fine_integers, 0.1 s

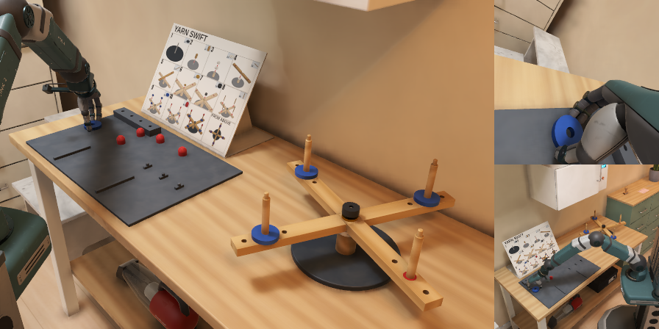R 747 67 23, 0 0 -100, 100 8 0, 45, tips 15 14 125, 24 73 125, 6 75 126. Base. Camera -559 -531 655, 87 9 -49, 11 -99 1
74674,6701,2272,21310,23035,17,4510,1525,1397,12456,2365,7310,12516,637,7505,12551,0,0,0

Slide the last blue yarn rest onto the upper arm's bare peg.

74405,6292,3059,21410,22942,14,2971,1533,2228,12383,2358,6906,12453,637,7005,12451,0,-4,0
